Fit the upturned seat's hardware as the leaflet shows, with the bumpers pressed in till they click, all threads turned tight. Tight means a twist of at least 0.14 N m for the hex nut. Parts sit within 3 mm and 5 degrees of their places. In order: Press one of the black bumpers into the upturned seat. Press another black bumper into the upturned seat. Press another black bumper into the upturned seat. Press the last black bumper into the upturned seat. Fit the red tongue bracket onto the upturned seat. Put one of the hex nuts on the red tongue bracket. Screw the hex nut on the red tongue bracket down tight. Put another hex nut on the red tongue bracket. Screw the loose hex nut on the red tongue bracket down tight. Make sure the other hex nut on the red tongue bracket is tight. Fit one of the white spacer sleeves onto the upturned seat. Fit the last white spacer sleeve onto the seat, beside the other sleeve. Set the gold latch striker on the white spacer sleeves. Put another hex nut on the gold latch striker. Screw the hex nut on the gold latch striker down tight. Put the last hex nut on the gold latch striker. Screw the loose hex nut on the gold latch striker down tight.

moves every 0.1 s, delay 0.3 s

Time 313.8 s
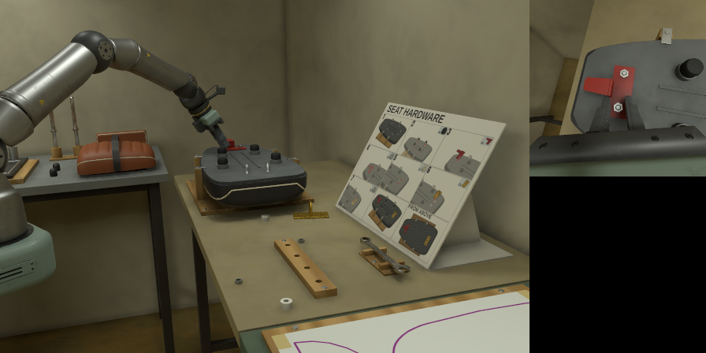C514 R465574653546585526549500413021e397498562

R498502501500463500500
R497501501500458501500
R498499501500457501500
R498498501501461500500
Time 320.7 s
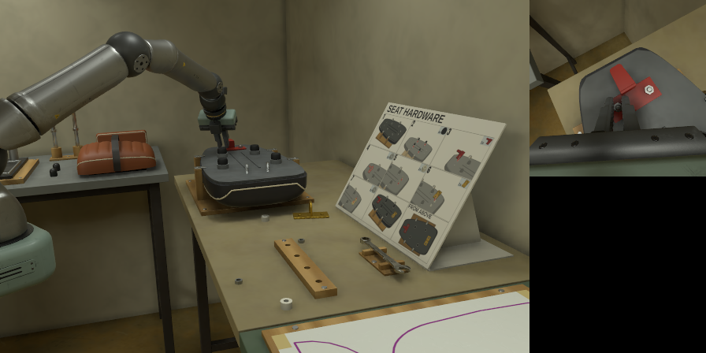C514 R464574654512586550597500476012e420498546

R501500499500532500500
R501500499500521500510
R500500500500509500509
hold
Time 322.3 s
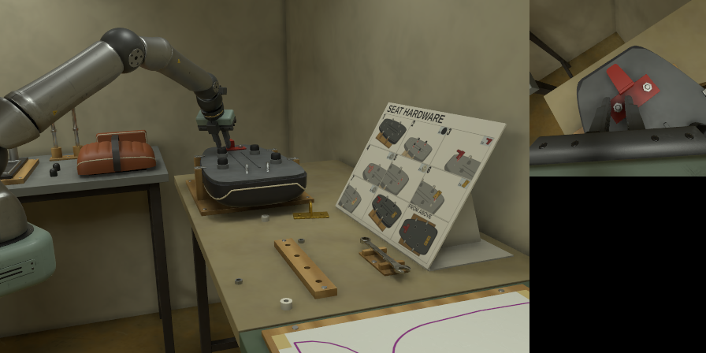C514 R464575654511586550598499481021e420499546

hold
R501500500500506500500
R502501500500516500500
R502501500500527500500
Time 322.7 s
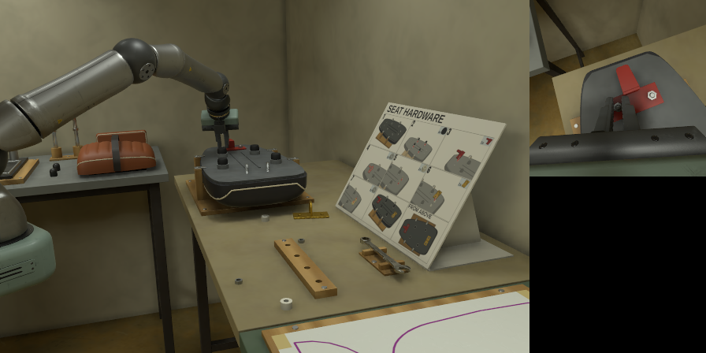C514 R463574654500586552600500500012e425504544

R502502499499537500500
R503502499499542500500
R503502498499543500500e456496527
R502501498500538500500
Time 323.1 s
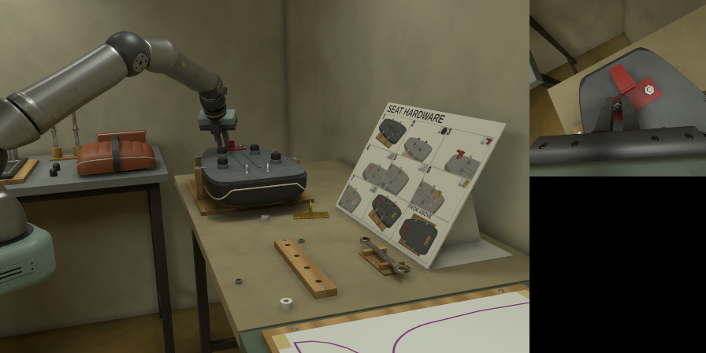C514 R464574654512586550597500477012e420498546

R501500499500531500500
R501500499500521500510
R500500500500509499509
hold
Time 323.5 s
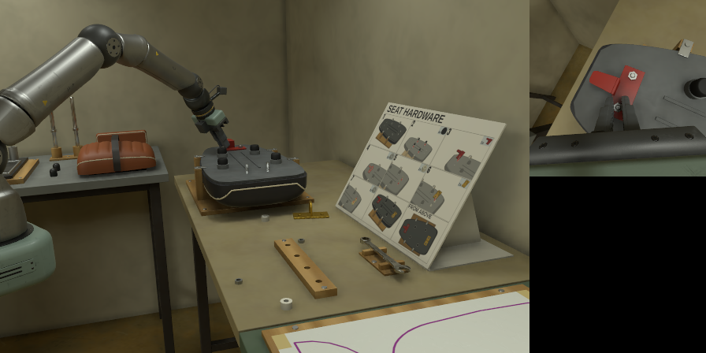C514 R465575653539586533565500424012e402495558

hold
R500501500500494500500
R499501501500484501500
R499500501500473501500
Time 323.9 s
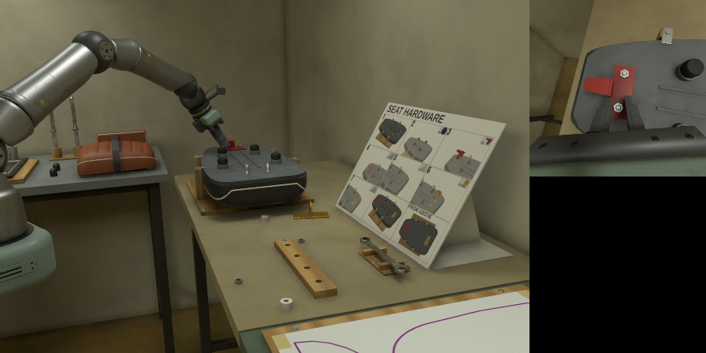C514 R465574653545585525550499413021e397498562

R499500501500464500500
R498501501500458500500
R497500501500457501500
R498499501500461501500
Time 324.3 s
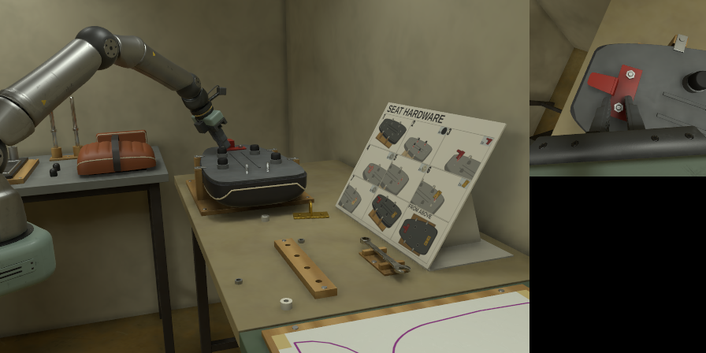C514 R465575653538586535568500427021e402495557

R499499501501468500500
R499499500501479500479
R500500499500491501500
hold
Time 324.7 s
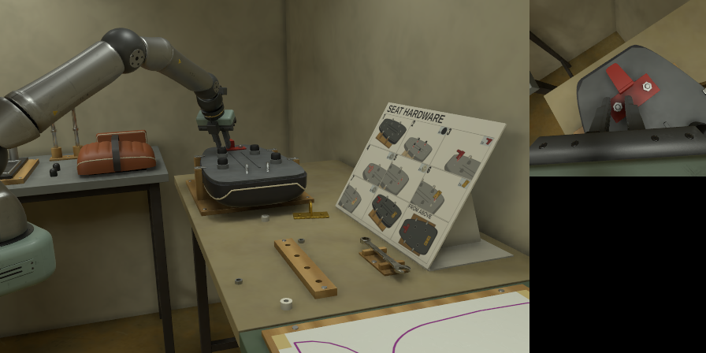C514 R464575654511586550598499480021e421499546

R500500501500500500500
hold
hold
R501500500500506499500
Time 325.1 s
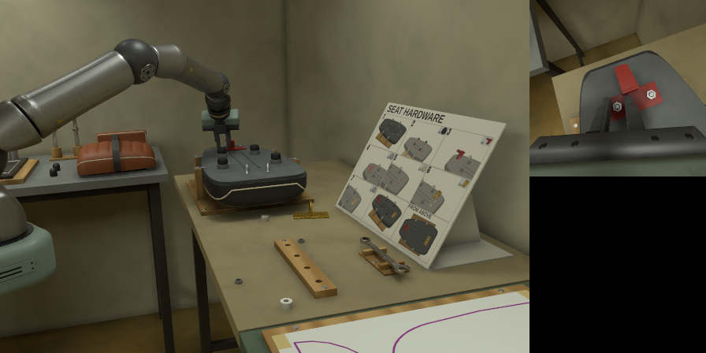C514 R463575654500586551600500499021e426504544

R502500500500516499500
R502500500500527500500
R502501500500536500500
R503501499500541500500
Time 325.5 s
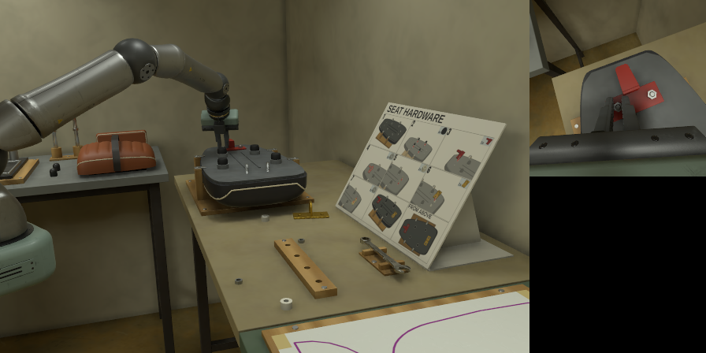C514 R463575654502586551600500496012e425503544

R503501499500543500500
R502500499500539500500
R502500499500531500500
R501500499500521500500
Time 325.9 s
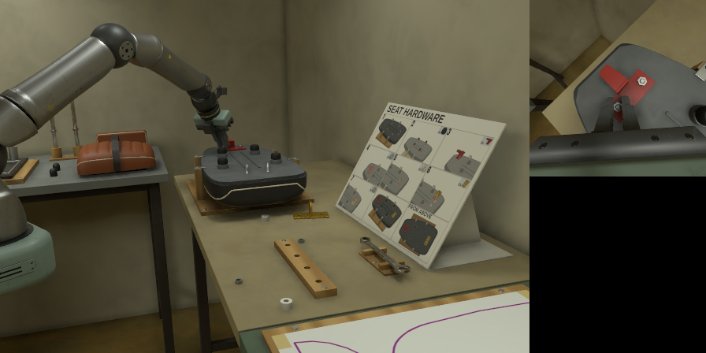C514 R464575653527586544585500447012e410494552

hold
hold
hold
R500499501500500499510
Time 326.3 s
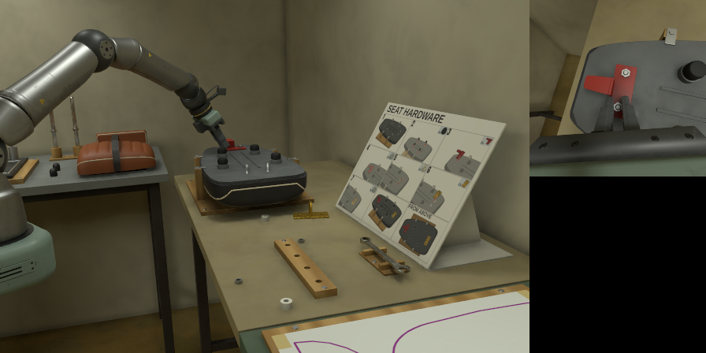C514 R465575653544586526551500414012e397498562

R500499501500500499509
R500500500500500500500
hold
R500501500500494500500
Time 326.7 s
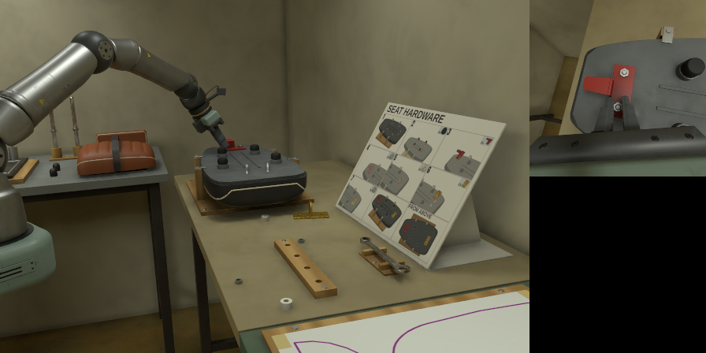C514 R465575653545586525550500413017e396498562

R499500501500484500500
R499500501500473500500
R499501501500464500500
R498501501500459501500
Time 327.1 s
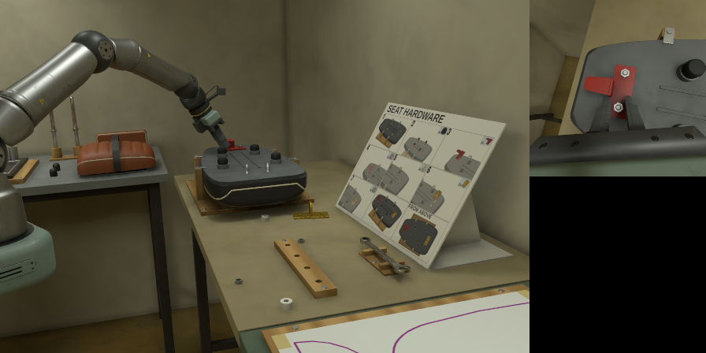C514 R465575653544586527553500415021e397497561

R497499501500457501500
R498499501500461500500
R499499501501468500500
R499499500501479501479
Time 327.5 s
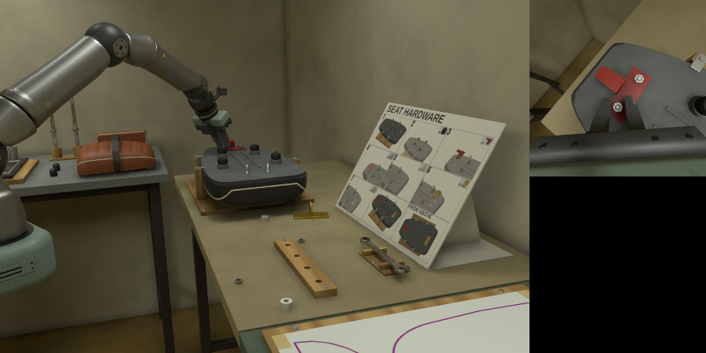C514 R464575653525586545588499452021e411495551

R500500499500491501500
hold
R501501500500500500500
R501501500500506500500
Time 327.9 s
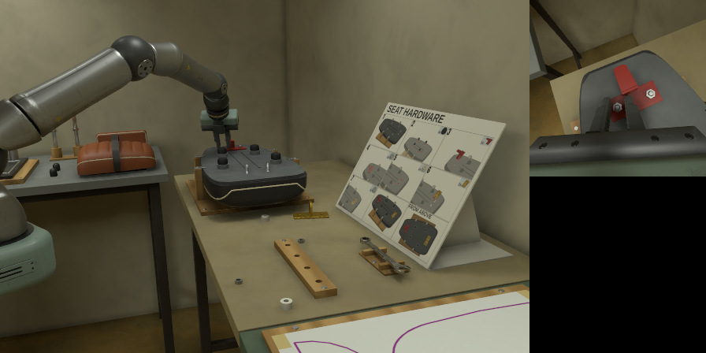C514 R463574654502586552600500498019e425503544

R502501500500516500500e489488502
R502502500499527499500
R502502500499536500500
R503502499500541500500
